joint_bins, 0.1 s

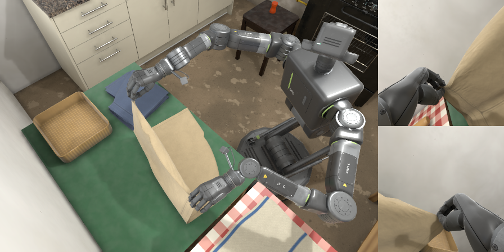R joints 109 25 -79 63 50 -43 40, 794 -122 1090, 58 12 -81, 79 16 59, 0, tips 13 52 119, 19 57 125, 3 57 126, -12 52 122, -28 54 109. L joints 90 53 -75 100 19 -62 71, 693 293 961, 58 11 -80, -79 -16 -59, 0, tips 16 -50 121, 25 -58 126, 4 -57 125, -12 -51 122, -27 -53 109. Torso joints 178. Base. Camera 794 533 1871, -17 -51 -85, -95 32 0

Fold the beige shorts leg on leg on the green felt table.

128 126 128 124 129 128 126 0 128 128 128 128 128 128 128 128 128 128 128 128 128 128 128 128 127 128 127 128 129 127 0 128 128 128 128 128 128 128 128 128 128 128 128 128 128 128 128 128 128 128
